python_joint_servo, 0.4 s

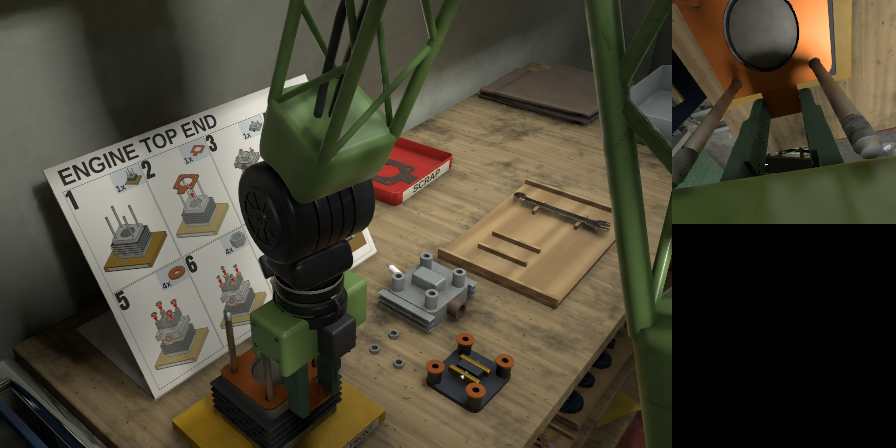R joints -12 16 140 0 24 -8, 511 96 89, 0 0 -100, 34 -94 0, 31. Torso joints 559. Base. Camera 66 285 614, 76 -37 -54, -44 -90 -1
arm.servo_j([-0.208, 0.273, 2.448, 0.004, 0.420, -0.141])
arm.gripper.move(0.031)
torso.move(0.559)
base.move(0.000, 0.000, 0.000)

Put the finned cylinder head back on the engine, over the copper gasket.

arm.gripper.move(0.042)
